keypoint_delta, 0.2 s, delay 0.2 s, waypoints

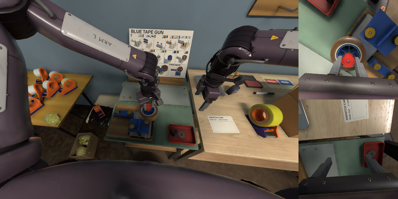R 254 405 300, 0 100 0, -10 0 -100, 90. L -5 466 305, 0 100 0, -90 0 -44, 33. Base. Head 6 53. Camera 1437, 0 80 60, 100 0 0

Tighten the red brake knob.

R499500500502499501502500501 L500499499505499516496499484 B500500500 E501500
